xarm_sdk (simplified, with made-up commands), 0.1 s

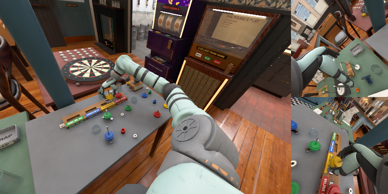R 530 -336 84, -12 6 -99, 52 85 -1, 35, tips 12 15 104, 18 63 105, 3 63 105. L 516 205 284, 0 0 -100, -100 0 0, 81, tips 13 10 103, 18 -89 104, 3 -90 105. Base. Head -52 37. Camera 119 -69 515, 40 -63 -67, -78 -61 11
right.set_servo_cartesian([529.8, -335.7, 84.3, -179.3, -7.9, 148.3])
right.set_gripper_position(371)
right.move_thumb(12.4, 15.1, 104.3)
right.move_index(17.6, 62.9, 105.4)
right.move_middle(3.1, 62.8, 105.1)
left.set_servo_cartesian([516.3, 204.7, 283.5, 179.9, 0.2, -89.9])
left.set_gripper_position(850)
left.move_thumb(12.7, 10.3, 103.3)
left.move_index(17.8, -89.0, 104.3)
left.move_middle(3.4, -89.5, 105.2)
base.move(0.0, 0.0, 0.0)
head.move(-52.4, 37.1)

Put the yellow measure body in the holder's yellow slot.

right.set_servo_cartesian([547.9, -319.4, 72.7, -179.4, -8.2, 151.4])
right.set_gripper_position(214)
right.move_thumb(13.7, 34.6, 99.6)
right.move_index(17.0, 49.2, 102.5)
right.move_middle(3.5, 55.3, 103.1)
left.set_servo_cartesian([516.1, 204.7, 283.6, 179.9, 0.1, -89.9])
